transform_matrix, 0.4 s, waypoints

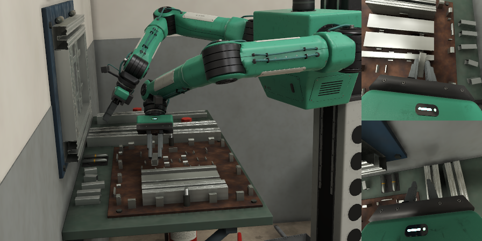R 643 -346 106, 53 -17 -83, -31 -95 0, 27. L 593 4 58, 24 53 -81, 91 -41 0, 18. Base. Camera 1105 1434 563, -37 -89 -26, -92 40 -4
right matrix: 0.791 -0.306 0.529 0.643 -0.255 -0.952 -0.169 -0.346 0.556 -0.001 -0.831 0.106; gripper: 0.027
left matrix: 0.333 0.911 0.243 0.593 0.738 -0.413 0.534 0.004 0.587 0.001 -0.810 0.058; gripper: 0.018
base: 0.000 0.000 0.000

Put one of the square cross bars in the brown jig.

right matrix: 0.772 -0.307 0.557 0.649 -0.248 -0.952 -0.180 -0.368 0.586 0.000 -0.811 0.099
left matrix: 0.249 0.951 0.183 0.576 0.769 -0.309 0.560 -0.006 0.589 0.002 -0.808 0.050; gripper: 0.010
